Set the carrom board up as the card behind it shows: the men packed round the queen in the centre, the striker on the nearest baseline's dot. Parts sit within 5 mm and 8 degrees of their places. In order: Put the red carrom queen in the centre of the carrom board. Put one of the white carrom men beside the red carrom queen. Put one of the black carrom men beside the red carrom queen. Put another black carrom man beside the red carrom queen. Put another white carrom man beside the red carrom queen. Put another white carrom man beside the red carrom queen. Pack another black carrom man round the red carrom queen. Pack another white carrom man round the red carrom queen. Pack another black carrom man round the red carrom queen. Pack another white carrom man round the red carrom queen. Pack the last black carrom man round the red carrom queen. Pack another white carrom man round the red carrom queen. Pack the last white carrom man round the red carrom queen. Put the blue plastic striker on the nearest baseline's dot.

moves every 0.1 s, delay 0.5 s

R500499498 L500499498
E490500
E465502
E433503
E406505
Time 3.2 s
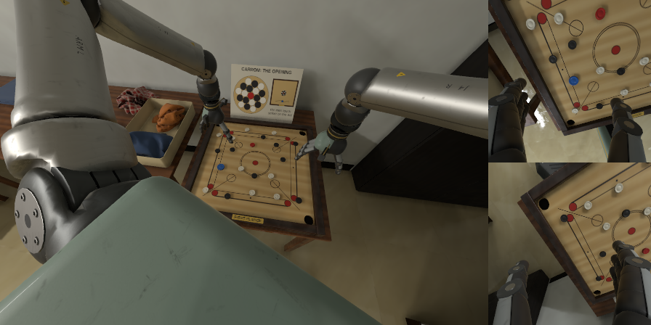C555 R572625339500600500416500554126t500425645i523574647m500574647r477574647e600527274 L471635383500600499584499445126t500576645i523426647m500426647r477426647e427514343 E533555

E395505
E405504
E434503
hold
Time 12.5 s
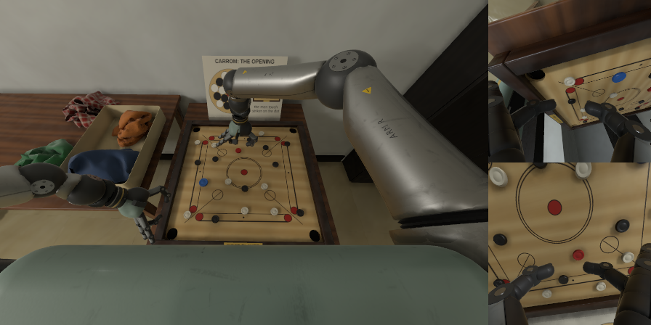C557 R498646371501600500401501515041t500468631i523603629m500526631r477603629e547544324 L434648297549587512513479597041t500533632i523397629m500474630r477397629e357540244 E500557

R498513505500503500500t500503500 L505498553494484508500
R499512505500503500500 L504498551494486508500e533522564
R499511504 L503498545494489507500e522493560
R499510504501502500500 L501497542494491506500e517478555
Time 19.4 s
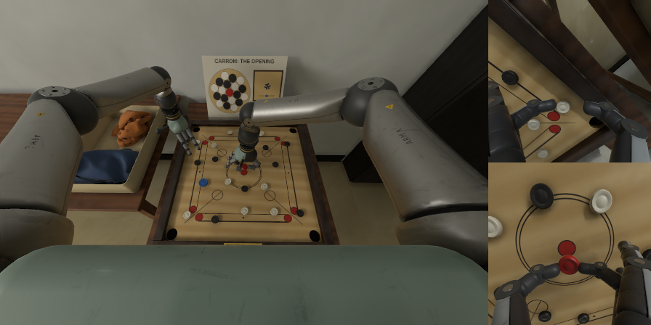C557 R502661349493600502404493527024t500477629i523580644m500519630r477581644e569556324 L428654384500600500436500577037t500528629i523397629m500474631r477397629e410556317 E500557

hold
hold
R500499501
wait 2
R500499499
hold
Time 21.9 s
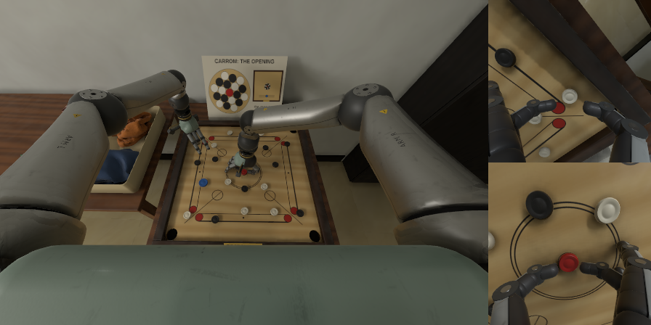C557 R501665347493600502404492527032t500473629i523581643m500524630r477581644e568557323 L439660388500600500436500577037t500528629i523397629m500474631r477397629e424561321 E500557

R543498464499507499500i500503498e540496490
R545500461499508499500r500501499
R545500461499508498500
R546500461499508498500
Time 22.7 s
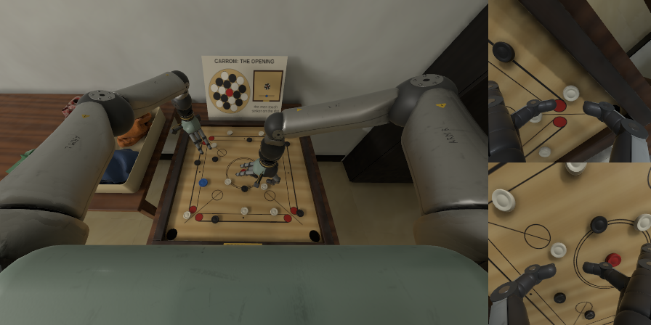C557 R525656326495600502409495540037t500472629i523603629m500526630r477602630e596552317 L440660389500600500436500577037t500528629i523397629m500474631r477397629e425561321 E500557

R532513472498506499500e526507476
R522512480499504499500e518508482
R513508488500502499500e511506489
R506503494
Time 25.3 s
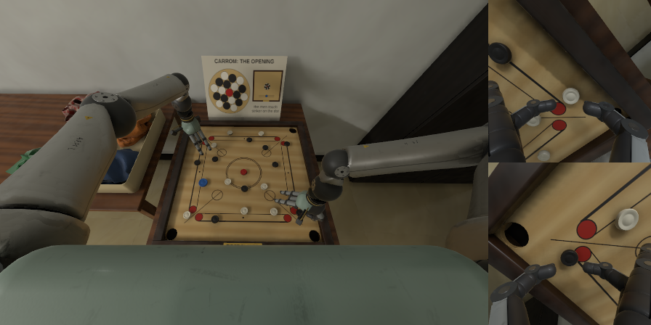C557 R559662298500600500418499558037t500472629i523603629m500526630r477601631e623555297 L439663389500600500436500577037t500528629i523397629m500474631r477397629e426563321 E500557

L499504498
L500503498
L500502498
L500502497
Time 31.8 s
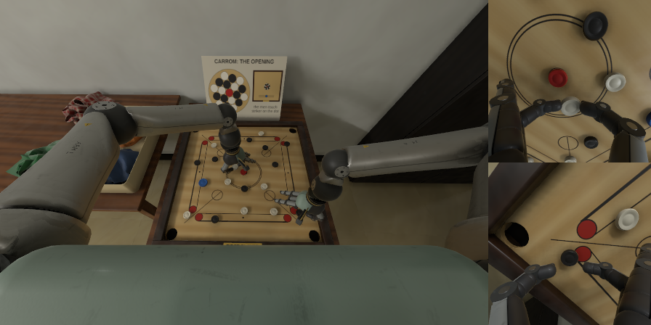C557 R559662299499600500418499558037t500472629i523603629m500526630r477601631e623555297 L492663349506600504418507443024t500523629i523411640m500482631r477411640e424567320 E500557

R498513498 L505510496
R498509499t500502500m500499500r500502498 L505508497t500495498m500506498
R499505499t500506500m500495500 L503505498t500498499m500502499
R499503499t500509500m500492500 L500503499t500501500m500499500
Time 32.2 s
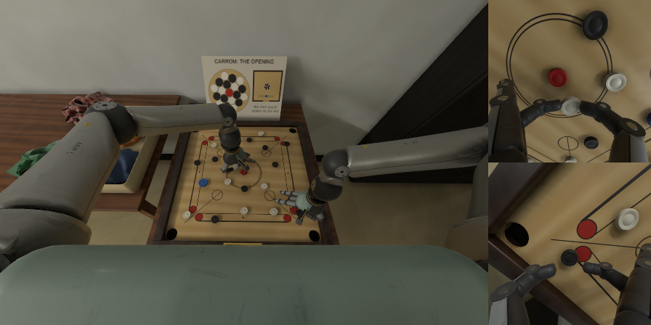C557 R558664299500600501418499558037t500472629i523603629m500526630r477601631e623556298 L493664348506600504418507443024t500523629i523411640m500482631r477411640e424567320 E500557

Rt500502500m500499500
Rt500501499i500499501m500498499r500501499 Lt500502500m500499500
Rt500501498i500496504m500495497r500498502 L499499499m500499500
Rt500503498i500492506m500492496r500495504 L499497499t500504500m500497500
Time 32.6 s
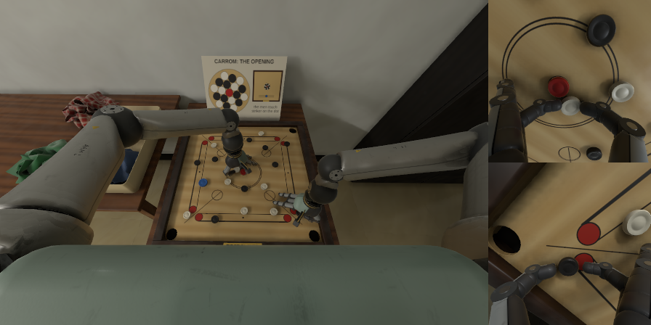C557 R558668298500600500418499558034t500473629i523603629m500525630r477600631e622559298 L495668347506600504418507443024t500523629i523411640m500482631r477411640e426570320 E500557

R500499499i500493506m500494498r500493506 L499492499t500506500i500496497m500493499r500496497
R500497499t500505499i500494505m500493499r500492506 L499486499t500504500i500491493m500494499r500491493
R500492499i500494505m500494499 L495481501500503500500t500501500m500496500
R499486499i500493505m500494498r500493505 L489479504500506500500i500494495m500499500r500494495
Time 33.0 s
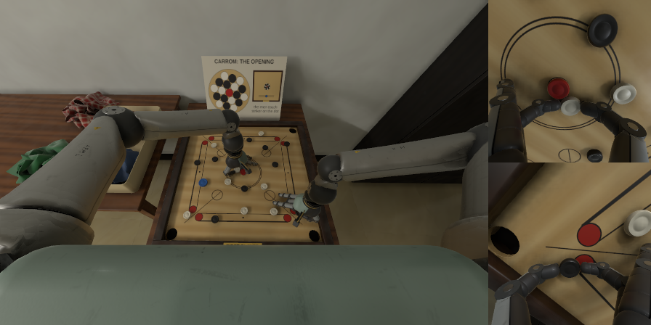C557 R558669298500600501418499558027t500477628i523601630m500522630r477600632e622560298 L495668347506600504418507443027t500525629i523411640m500480631r477411640e427570320 E500557

R495480502t500506498m500493498r500493504 L477483509499511501500r500496497
R489479505500499500500i500497502r500494504 L466489513499517501500i500496497r500496497
R479481512500497500500t500506497i500497502r500495503 L455494518499523501500i500489491e476483496
R469485518500496500500i500496502r500495503e471489527 L448497521499527502500i500490491r500496496
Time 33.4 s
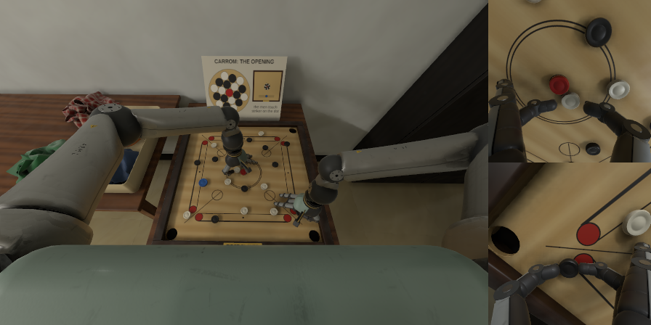C557 R558667298499600501418499558025t500477629i523595636m500519630r477593637e622559298 L494663348506600504417507445037t500529629i523407637m500474630r477407637e425567320 E500557

R459491525501495501500e461494530 L445499523499528502500i500494495r500496496
R452496530501495501500e456499531 L445499523500529502500i500497497
R450499530501494501500i500496502e454502528 L445497523500529502500r500494495
R449499531501494502500e452500524 L445494522500529503500
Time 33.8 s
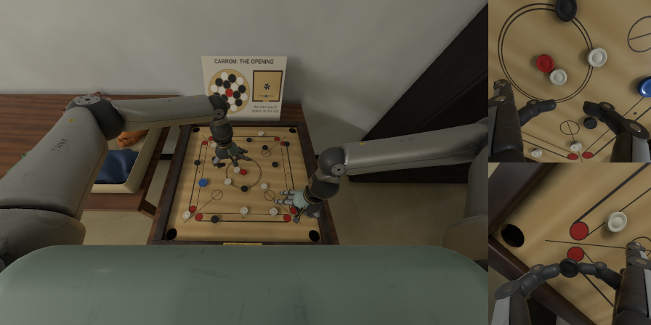C557 R553659301499600501417499556024t500478629i523589640m500519630r477586641e619554302 L480658354505600502406506467037t500528629i523404635m500474631r477403634e416561319 E500557

R450499531501494502500i500495502r500499500 L454492518501524502500i500497497
R450499531501494502500 L463493514501520502500
R452500530501494502500i500496502r500499500 L476495510500514502500
R452502530502494502500r500497501 L486497505500508501500
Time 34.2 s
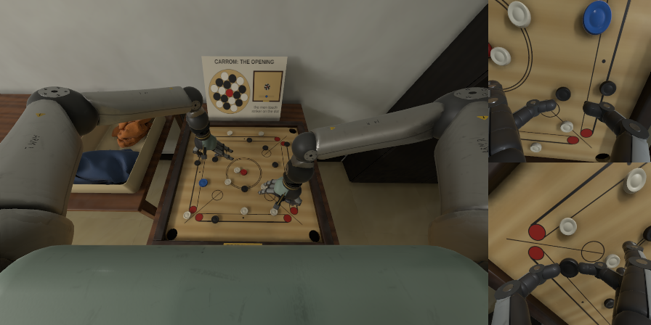C557 R534657314498600502413497549024t500478629i523585642m500519630r477583643e601553315 L456658364503600500401503510037t500528629i523399631m500474631r477403634e407555316 E500557

R459507525501495502500e459505507 L494498502
R466512520501496502500
R477511514
R488506507501499501500
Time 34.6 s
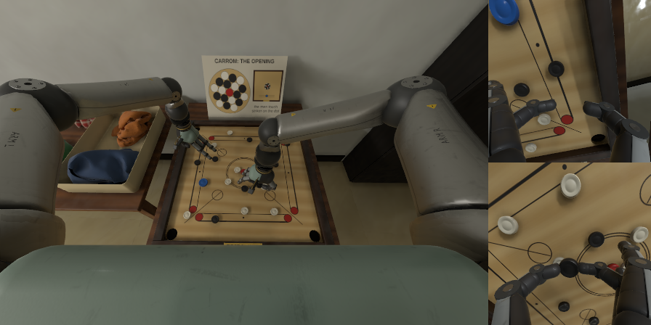C557 R511656328495600502409495541024t500478629i523580644m500519630r477581644e581553322 L440655371500600500408501540037t500528629i523400631m500474631r477397629e404550315 E500557

R496502503
R500501500
hold
hold
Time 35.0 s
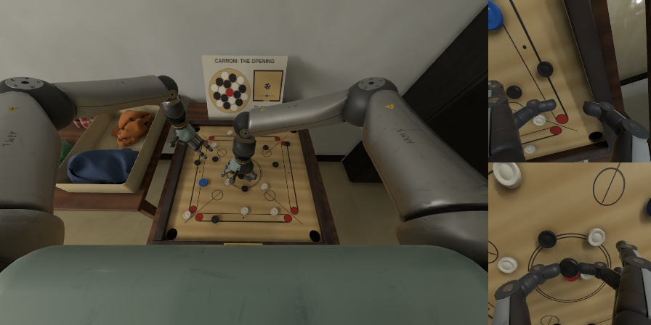C557 R496661337493600502407493535024t500478629i523578645m500519630r477579644e566556324 L438655372500600500409500542037t500528629i523400631m500474631r477397629e403550314 E500557

R501499499
hold
hold
hold
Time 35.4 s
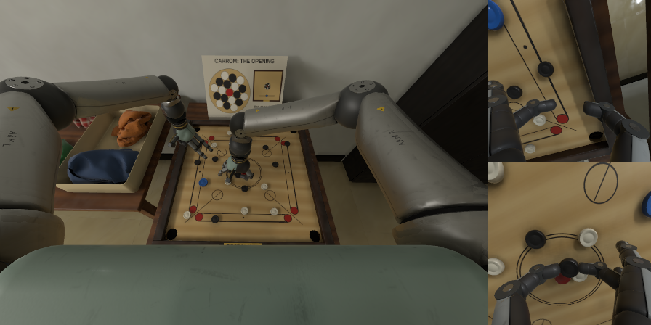C557 R495662338493600503407492535024t500478629i523578645m500519630r477579645e564557324 L438655372500600500409500542037t500528629i523400631m500474631r477397629e403550314 E500557

hold
R502499499 L502498498
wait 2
L501499499
hold
R501500499
R501505500
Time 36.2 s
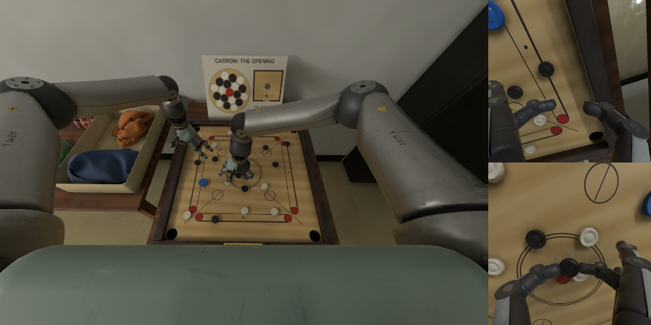C557 R495662338493600503407492535024t500478629i523578645m500519630r477579645e565557324 L438654371500600500409500542037t500528629i523400631m500474631r477397629e403550314 E500557

R502509501
R502510503
R502508504t500505498m500495499r500499500
R501505502t500502499m500498500
R501503500t500499500m500500499r500501500
Rm500500499r500501500
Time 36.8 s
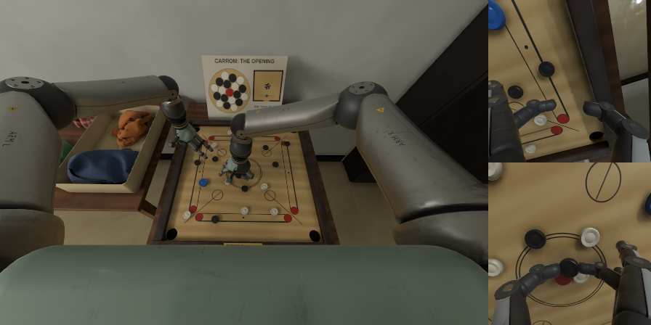C557 R495664339493600503407492535024t500478629i523578645m500519630r477579645e564558324 L438655371500600500409500542037t500528629i523400631m500474631r477397629e403550314 E500557

Rt500499500m500501500
R501500499t500498500
R501498499t500496500m500504500
R501493499t500495500i500505497m500505500r500505497
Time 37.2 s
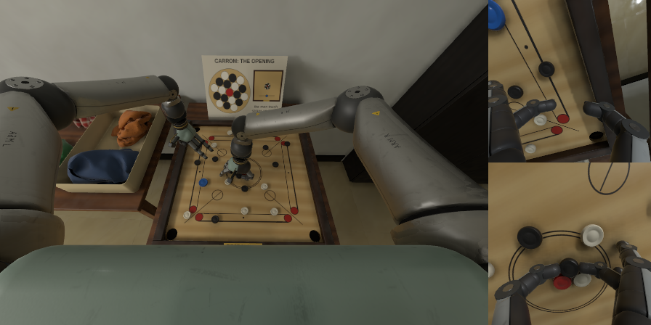C557 R495666340492600503407492535025t500477629i523579645m500520630r477579644e564560324 L438655371500600500409500542037t500528629i523400631m500474631r477397629e403550314 E500557

R501487498500500499500i500512493m500505500r500514492
R504481495i500517489r500514492
R508479491499502500500t500499500r500513491 L501499498
R515482484498504500500i500511492r500511492e515489500 L503501496
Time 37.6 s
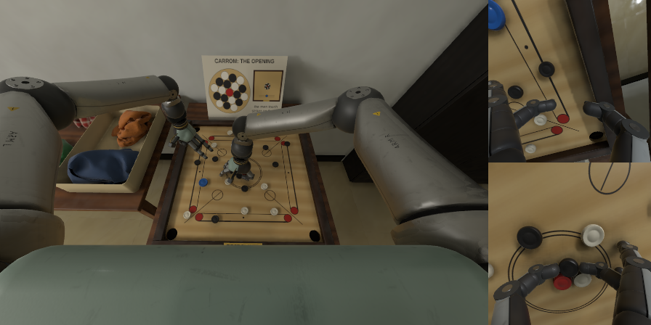C557 R496666340492600503407492535028t500475629i523579645m500521630r477580644e565560324 L438655371500600500409500542037t500528629i523400631m500474631r477397629e403550314 E500557

R522488476497506500500 L505503492
R529493468496507500500i500505496r500505496 L508507485
R534497463496508500500i500504497 L512511478
R536499461496509500500 L513514476500501500500
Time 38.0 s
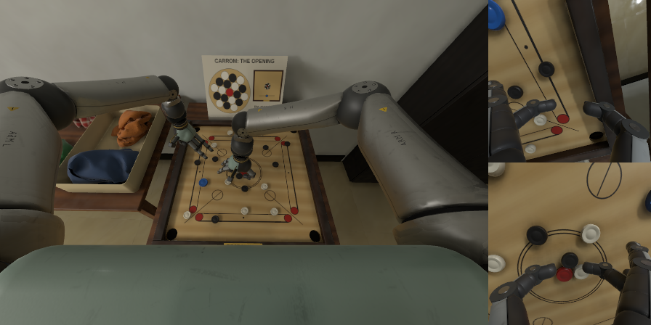C557 R497659338493600503407492536036t500472629i523593636m500526630r477594636e568556324 L438655371500600500409500542037t500528629i523400631m500474631r477397629e403550314 E500557

R535500461495510500500r500501499e536502489 L513513477
R535502460495510500500 L510510483
R534505461495509500500 L506506489
R531510466496508500500 L503503494
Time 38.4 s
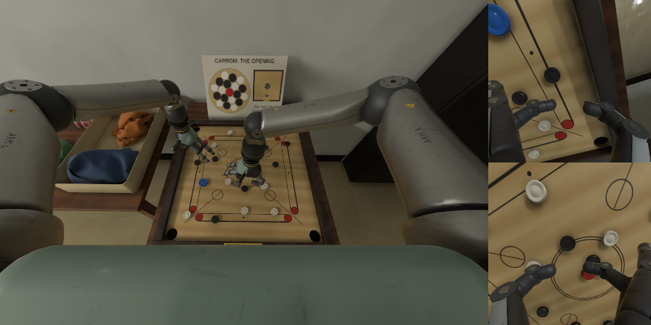C557 R509656325493600499411494546037t500472629i523601630m500526630r477602630e581554322 L442658365500600500409500542037t500528629i523400631m500474631r477397629e401552313 E500557

R525513473497506500500r500502498
R517511480497504500500 L500499499
R510507488498503500500
R504503494
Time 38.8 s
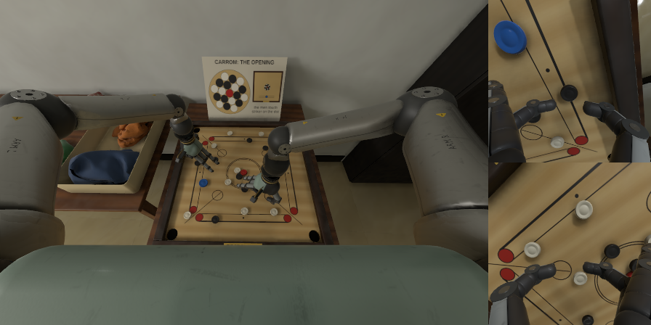C557 R524658308492599493419497559037t500472629i523603629m500526630r477601631e597558316 L445664358500600500410500543037t500528629i523400631m500474631r477397629e400555313 E500557

hold
hold
hold
hold
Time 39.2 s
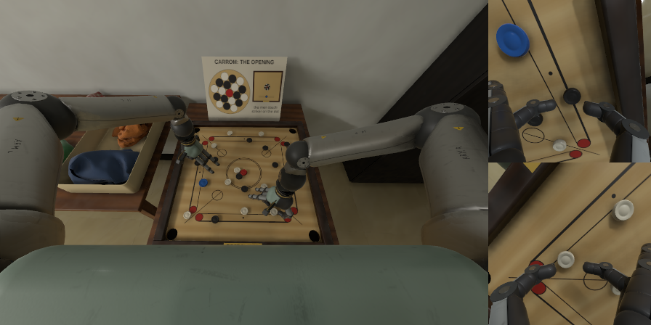C557 R532663300491599490424499565037t500472629i523603629m500526630r477601631e605562311 L446664358500600500410500543037t500528629i523400631m500474631r477397629e400555312 E500557

hold
hold
R499499500 L499499499
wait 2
R500500499
hold
L500500499
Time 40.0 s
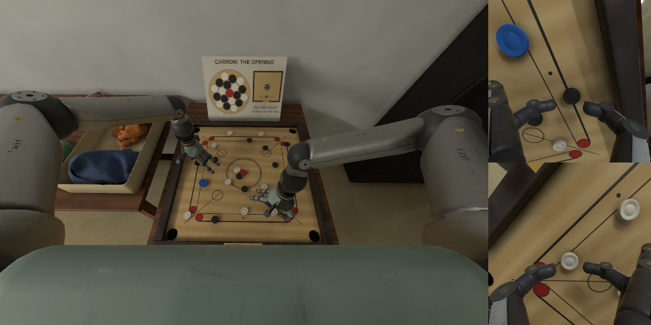C557 R532663299491599490424500565037t500472629i523603629m500526630r477601631e605562311 L445664358500600500410500543037t500528629i523400631m500474631r477397629e400555312 E500557

L500506500
L500513500
L500513499
L500509499t500498500i500498498m500502500
L500505499t500495500m500505500
L500503499t500492500m500508500
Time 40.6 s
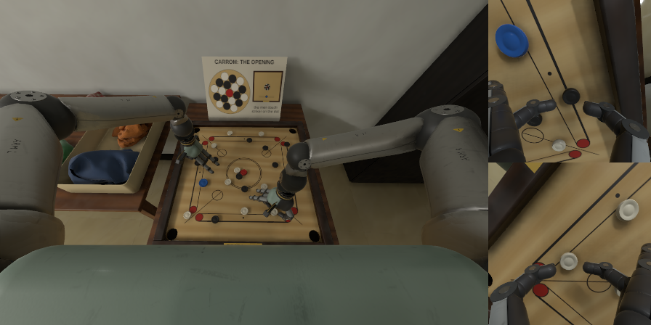C557 R532663299491599490424500565037t500472629i523603629m500526630r477601631e605562311 L445664358500600500410500543037t500528629i523400631m500474631r477397629e400556313 E500557

Lt500491500m500505500
Lt500500501m500501500
Lt500502499m500503499r500501500
Lt500501498i500501501m500506497r500503503
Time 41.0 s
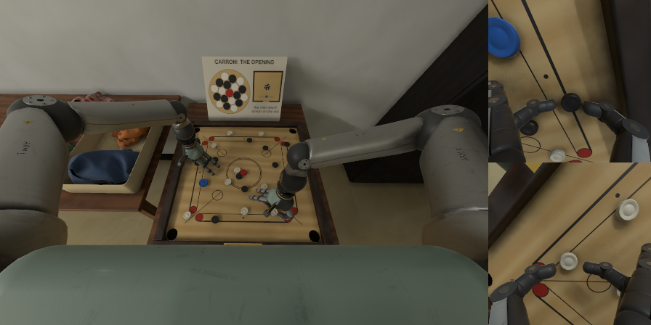C557 R532663299491599490424500565037t500472629i523603629m500526630r477601631e605562311 L445670358500600500410500543035t500527629i523400631m500474630r477397629e401559313 E500557

L500500499t500498498i500505504m500509497r500506505
L500498499i500507506m500507497r500506505
L500492499t500495499i500508506m500507498r500508506
L500486498t500494498r500508506
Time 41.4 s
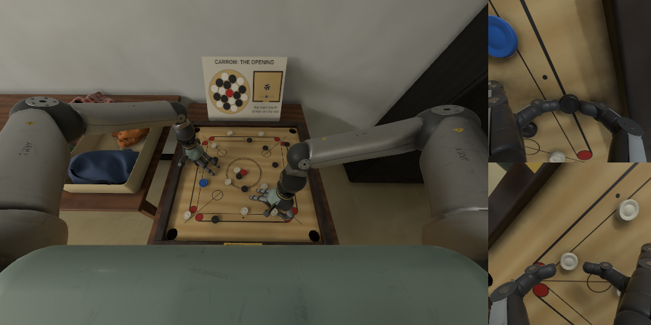C557 R532663300491599490424500565037t500472629i523603629m500526630r477601631e605562311 L445670359500600500410500543027t500523629i523400631m500478631r477397629e401559313 E500557

L504480498i500507505m500506499
L511478499500499500500i500507504r500501501
L522481498t500494498i500507504m500507498
L532486497500499499500i500505503r500499499
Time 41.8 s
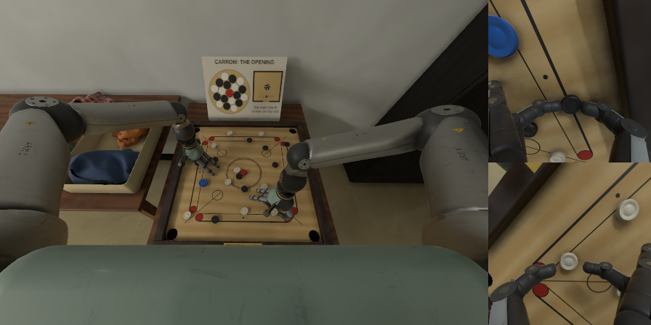C557 R532663300491599490424500565037t500472629i523603629m500526630r477601631e605562311 L445669358501600500410501543025t500524628i523403634m500482629r477404635e401558313 E500557

L543491497499498499500i500506503e527499513
Re500498501 L551496497499497499500e535501516
L553499496499497499500t500494497r500503501e538504514
L553500496499498498500i500504501r500504502
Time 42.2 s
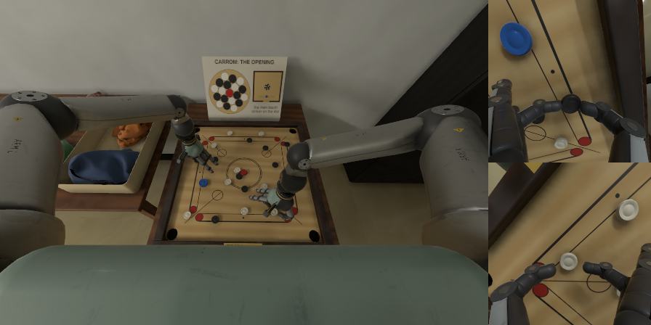C557 R532663299491599490424500565037t500472629i523603629m500526630r477601631e605562311 L449661358501600500409501542024t500523629i523412640m500482630r477412641e402555314 E500557

L554502496500498498500i500504501r500505503
L551504496500498498500r500506503
L545509496500498498500
L536511497500498498500
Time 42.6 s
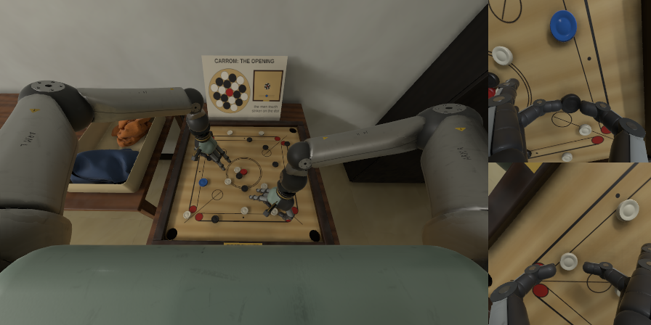C557 R532662300491599490424500565037t500472629i523603629m500526630r477601631e605561311 L468657357502600499408502539024t500523629i523419644m500482630r477412640e414554319 E500557

L524509498r500503501
L514505498
L506502498
hold
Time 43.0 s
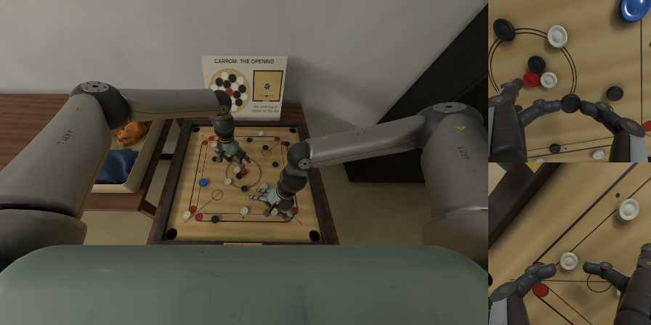C557 R532662299491599490424500565037t500472629i523603629m500526630r477601631e604561312 L491659356505600498407505536024t500523629i523423645m500482630r477418644e431559323 E500557

hold
hold
hold
hold
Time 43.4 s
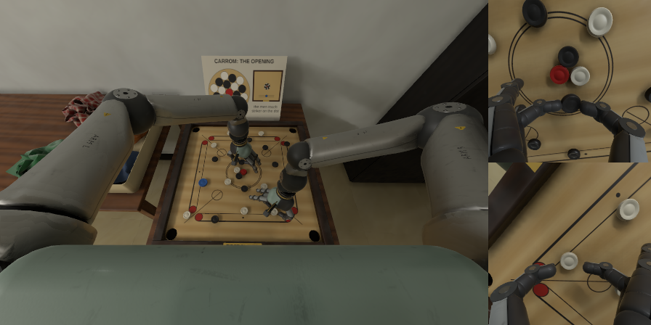C557 R532662299491599490424500565037t500472629i523603629m500526630r477601631e604561311 L501663355506600498407506535024t500523629i523423645m500482630r477422645e438561323 E500557

hold
L499499499
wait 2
L498504497
L498508495
L498510494
L498508495t500495497m500505498
L498505496t500498499m500502499
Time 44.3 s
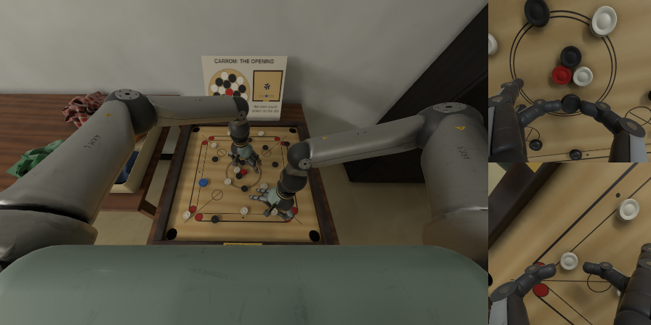C557 R532662299491599490424500565037t500472629i523603629m500526630r477601631e604561311 L501663355506600498407507535024t500523629i523423645m500482630r477422645e438561323 E500557

L499503497t500501500m500499500
hold
R500501499 Lt500501500m500499500
R500506499 Lt500502500m500499500
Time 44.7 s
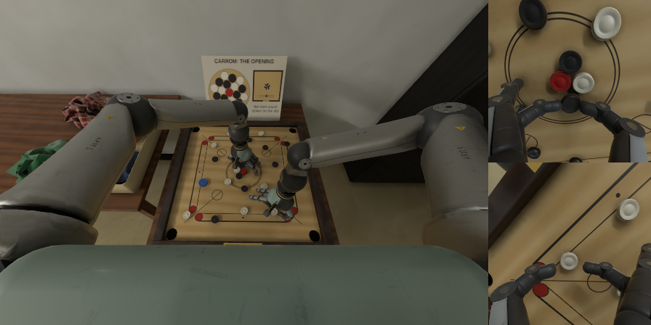C557 R532662299491599490424500565037t500472629i523603629m500526630r477601631e604561311 L500667353506600498407507535024t500523629i523423645m500482630r477422645e437564323 E500557

R500512500 L499500498t500504500i500498499m500496500r500498499
R500513500 L499494498t500505500i500494497m500494500r500492496
R500510500t500502500m500499500r500502498 L499488498t500503500i500487493r500489494e502490502
R499505498t500506500m500495500 L497481496500498501500i500481489r500482489
